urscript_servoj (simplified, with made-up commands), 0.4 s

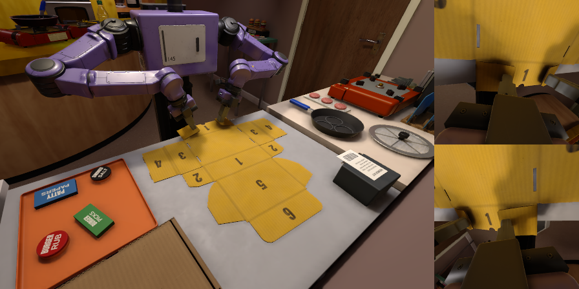R joints 68 54 94 131 -81 -78 96, 351 -68 34, -1 37 -93, 2 -93 -37, 0. L joints 48 51 112 132 -83 -92 102, 349 67 33, 0 -37 -93, 2 -93 37, 0. Torso joints 706. Base. Camera 981 -323 467, -68 40 -62, 49 87 4
right: servoj([1.1849, 0.9489, 1.6337, 2.2905, -1.4155, -1.3688, 1.6803])
right: rq_move(255)
left: servoj([0.8443, 0.8957, 1.9621, 2.2989, -1.4488, -1.6005, 1.7734])
left: rq_move(255)
set_torso([0.706])
set_base([0.000, 0.000, 0.0000])

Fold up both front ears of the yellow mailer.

right: servoj([1.2697, 0.9169, 1.6460, 2.3059, -1.3160, -1.4737, 1.7618])
left: servoj([0.9224, 0.8656, 1.9722, 2.3184, -1.3535, -1.7111, 1.8659])
